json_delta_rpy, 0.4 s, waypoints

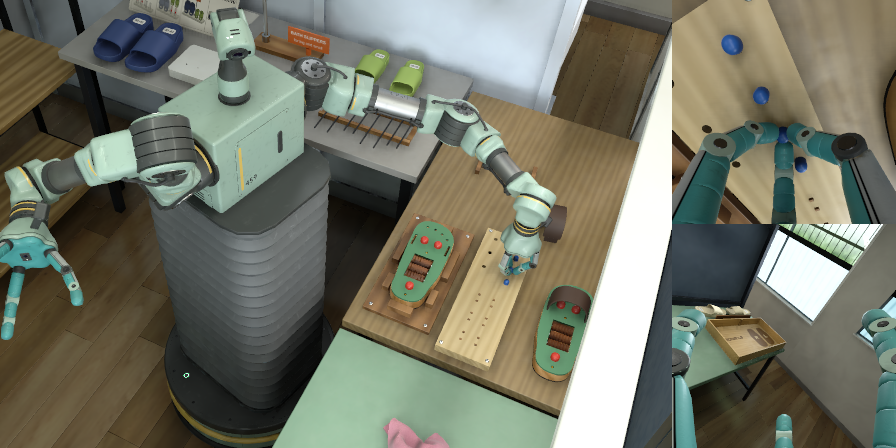R 206 -622 1341, 77 -63 -7, -64 -77 -1, 142, tips 0 -82 147, 71 41 147, -71 41 147. L 606 343 857, 0 0 -100, 94 33 0, 8, tips 0 12 147, 12 -7 147, -9 -5 147. Base. Camera 964 -829 2268, -41 52 -75, 76 65 4

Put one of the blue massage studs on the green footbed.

{"right": {"position": {"x": 0.2, "y": 0.3, "z": 0.1}, "rotation": {"roll": 0.0, "pitch": -0.1, "yaw": 0.0}}, "left": {"position": {"x": -2.1, "y": 0.6, "z": 24.9}, "rotation": {"roll": 0.4, "pitch": -0.4, "yaw": 0.0}, "grip": 0.00, "thumb": {"thumb_x": 0.0, "thumb_y": -6.1, "thumb_z": -2.2}, "index": {"index_x": -7.0, "index_y": 6.0, "index_z": -4.0}, "middle": {"middle_x": 5.4, "middle_y": 3.6, "middle_z": -3.0}}}
